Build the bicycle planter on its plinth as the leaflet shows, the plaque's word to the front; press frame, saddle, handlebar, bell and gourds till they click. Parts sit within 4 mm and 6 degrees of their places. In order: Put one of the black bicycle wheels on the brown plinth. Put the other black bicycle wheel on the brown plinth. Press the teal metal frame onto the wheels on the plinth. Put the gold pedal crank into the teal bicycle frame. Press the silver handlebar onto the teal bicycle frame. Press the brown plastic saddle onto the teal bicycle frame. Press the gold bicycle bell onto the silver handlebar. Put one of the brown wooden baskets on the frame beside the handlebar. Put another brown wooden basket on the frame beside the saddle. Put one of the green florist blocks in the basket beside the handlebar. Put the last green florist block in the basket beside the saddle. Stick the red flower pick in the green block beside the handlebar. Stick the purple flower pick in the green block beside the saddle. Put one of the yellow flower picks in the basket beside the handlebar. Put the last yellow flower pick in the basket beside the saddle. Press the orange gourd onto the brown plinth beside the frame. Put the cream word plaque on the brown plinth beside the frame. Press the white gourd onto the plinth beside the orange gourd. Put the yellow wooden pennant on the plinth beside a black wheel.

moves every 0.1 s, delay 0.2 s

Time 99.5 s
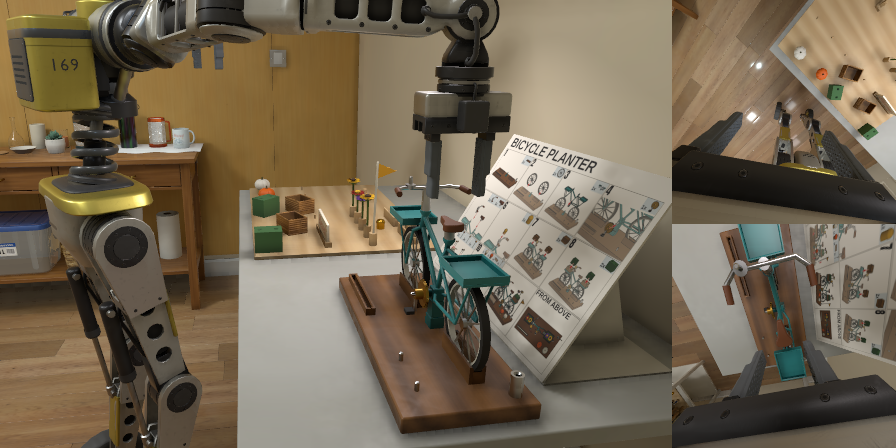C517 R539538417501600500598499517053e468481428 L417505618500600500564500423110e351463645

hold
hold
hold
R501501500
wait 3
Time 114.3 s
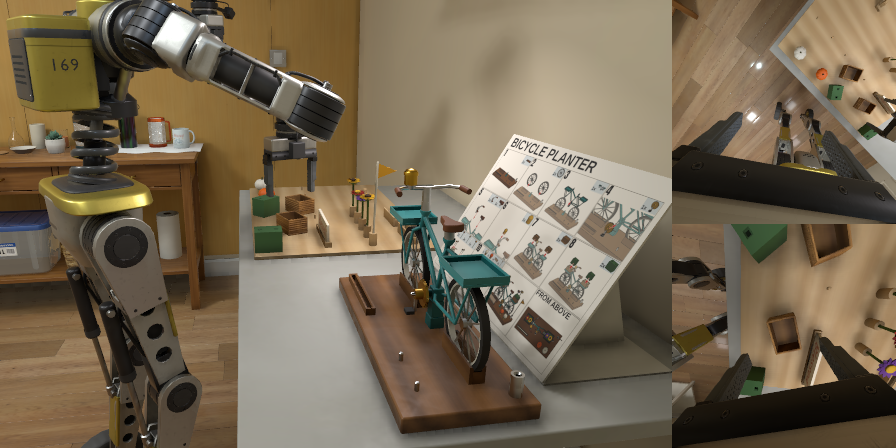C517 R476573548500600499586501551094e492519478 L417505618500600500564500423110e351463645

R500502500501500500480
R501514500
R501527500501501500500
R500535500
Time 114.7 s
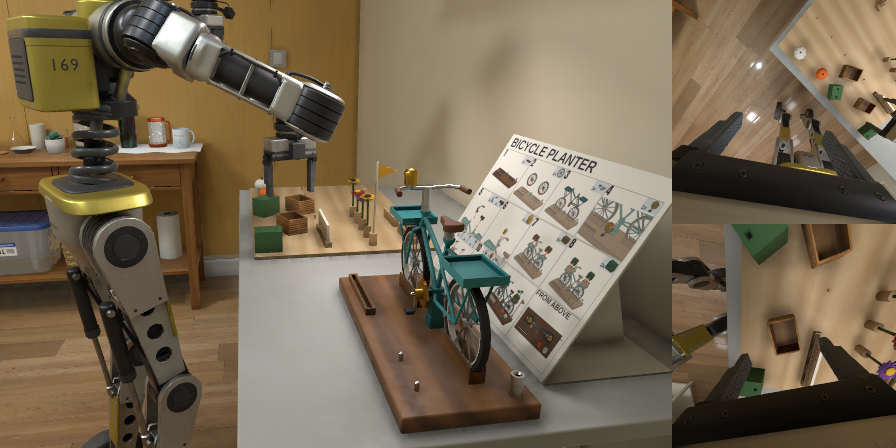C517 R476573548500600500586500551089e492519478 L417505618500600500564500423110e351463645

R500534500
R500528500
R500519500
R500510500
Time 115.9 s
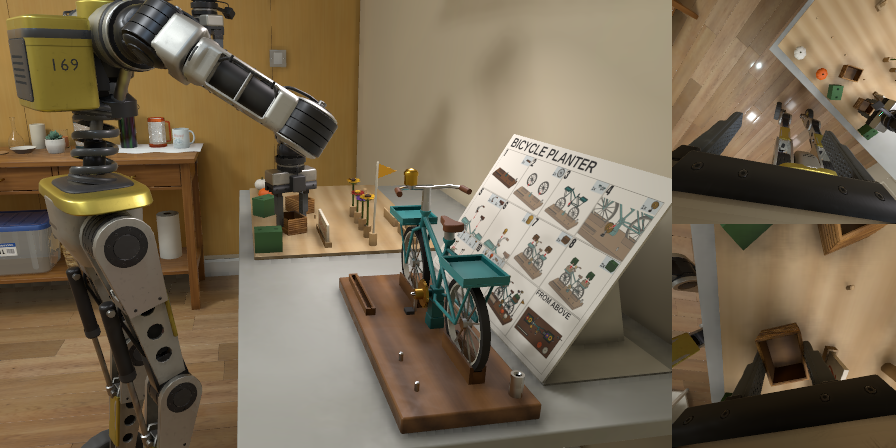C517 R476591548500600501587500549048e488526477 L417505618500600500564500423110e351463645

R500483500
R500487500
R501495500
hold
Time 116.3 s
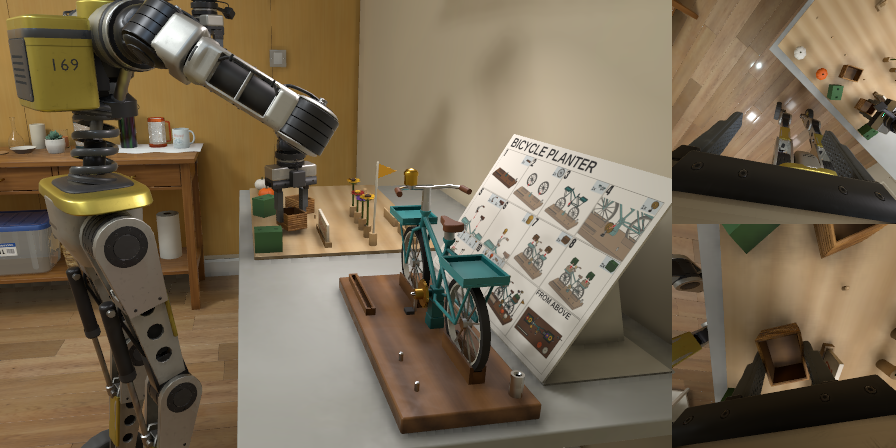C517 R476588548500600501587500550048e489525477 L417505618500600500564500423110e351463645

hold
hold
hold
R505487493e504490493
R510474484500502500500e506481483
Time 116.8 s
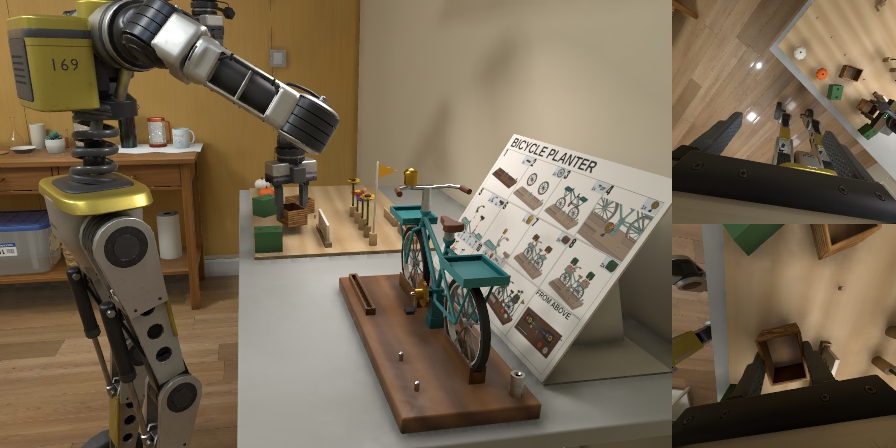C517 R477586548500600501587500550048e489524477 L417505618500600500564500423110e351463645

R516466475500503500500
R520466469500504500500
R524469463499504500500
R526473460499504500500
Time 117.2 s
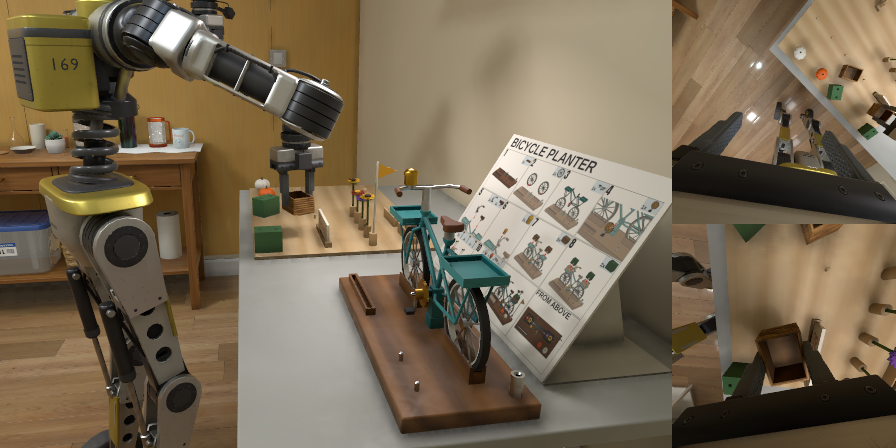C517 R482575540500600501588499547048e491518470 L417505618500600500564500423110e351463645

R527476459500505500500
R527477458500505500500
R527477458499505500500
R527476458499505500500
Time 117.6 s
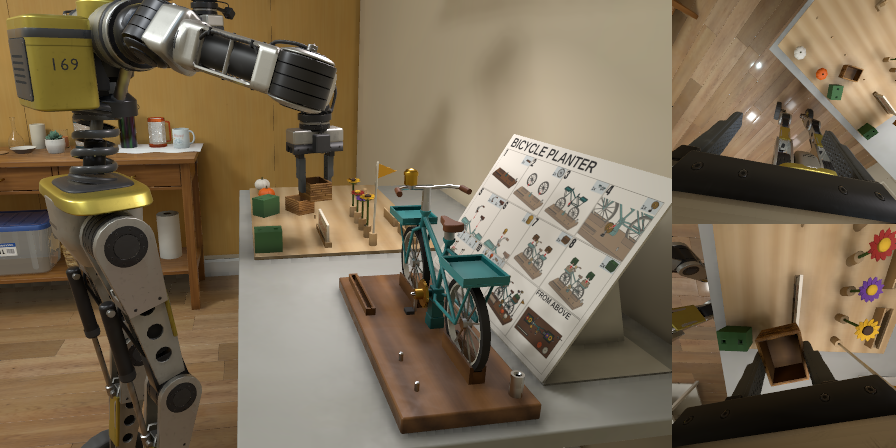C517 R492564523500600501591499541048e488505453 L417505618500600500564500423110e351463645

R527476458500505500500
R528477458500505500500
R528477458499505500500
R528476459499505500500
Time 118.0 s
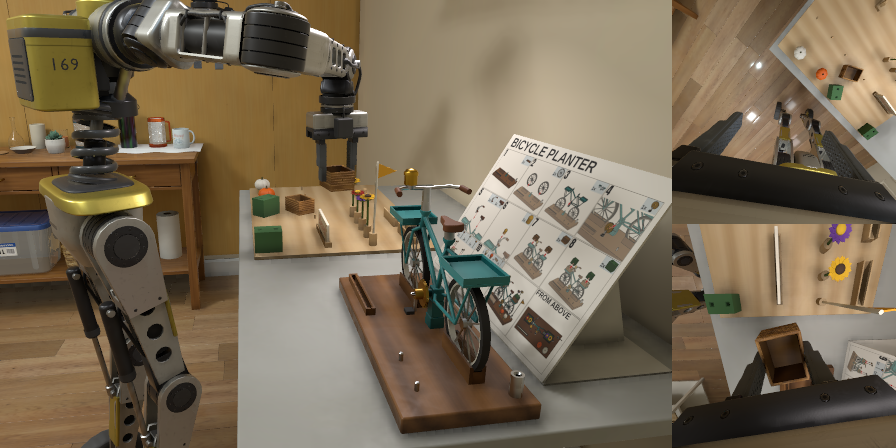C517 R503554505500600501594499534048e480492438 L417505618500600500564500423110e351463645

R527476458500505500500
R527477458500505500500
R527477458499505499500e488494491
R527477458499505499500e490497493
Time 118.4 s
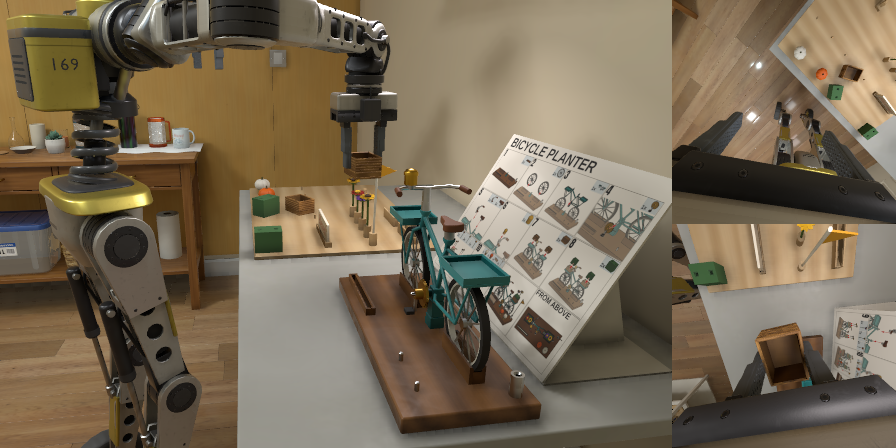C517 R515543487500600501596500527048e471484431 L417505618500600500564500423110e351463645

R528476458500505500500e495496497
R527479459500505500500e498497499
R524493463499504500500
R520510469499503500500
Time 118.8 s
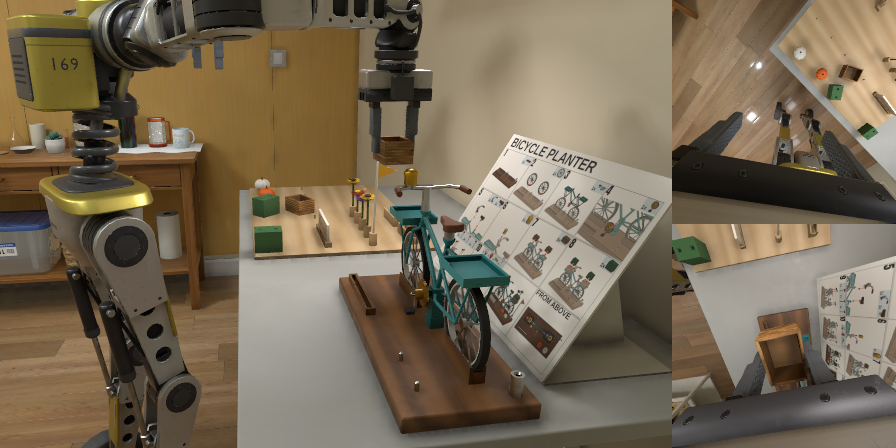C517 R526533469500600501598500520048e467481427 L417505618500600500564500423110e351463645

R512529482
R504541494500501499500
R500539500
R499528501
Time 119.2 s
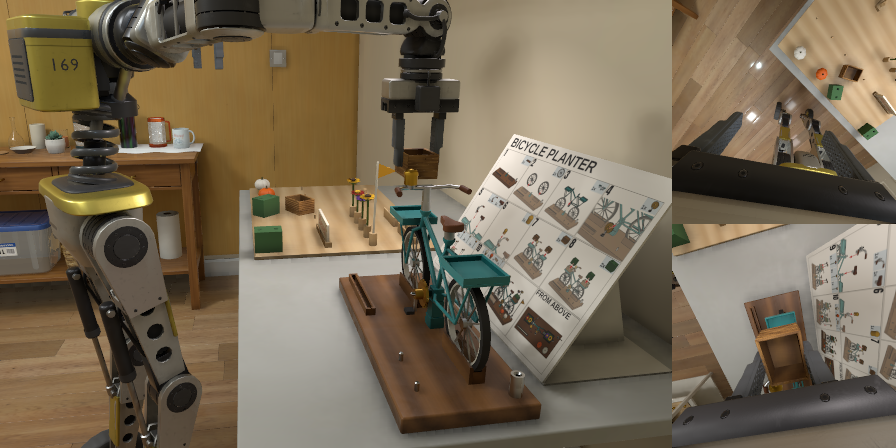C517 R533540458500600501599500516048e467481428 L417505618500600500564500423110e351463645

R500515501
R500505500
hold
hold
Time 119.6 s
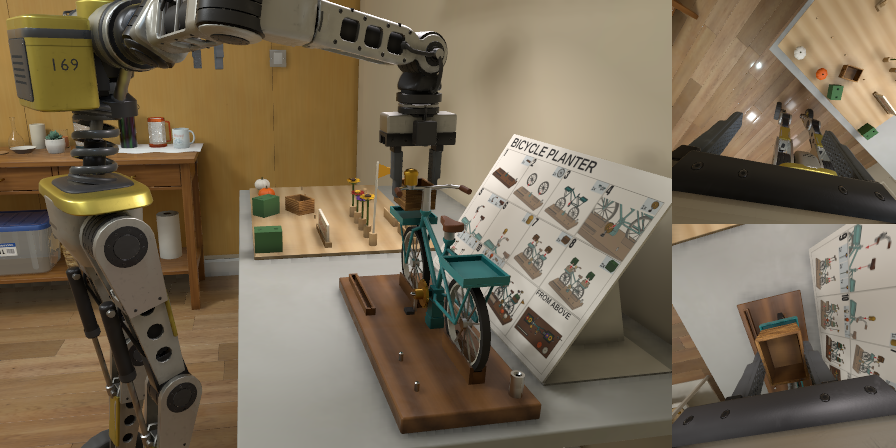C517 R533550458501600501599499516048e468482428 L417505618500600500564500423110e351463644

R500500500
R500502500500500501500
R499505500
R499506500
R500506500
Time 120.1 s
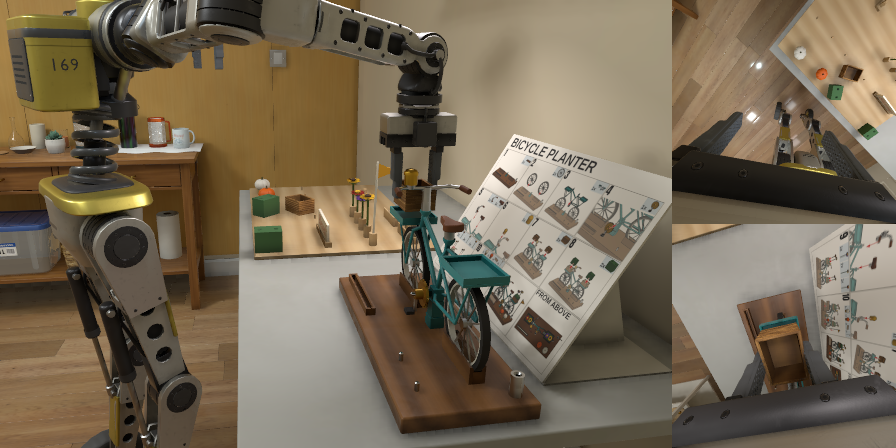C517 R533551458500600501599500516048e468482428 L417505618500600500564500423110e351463645

R500506500
R500506500
R500505500
R500504500
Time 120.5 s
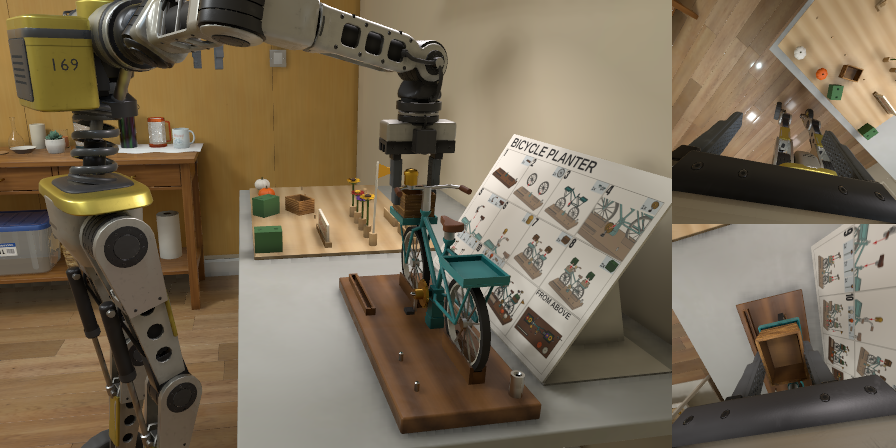C517 R533553458500600501599500516048e469482429 L417505618500600500564500423110e351463645

R500503500
hold
hold
R500501500499500501526
hold
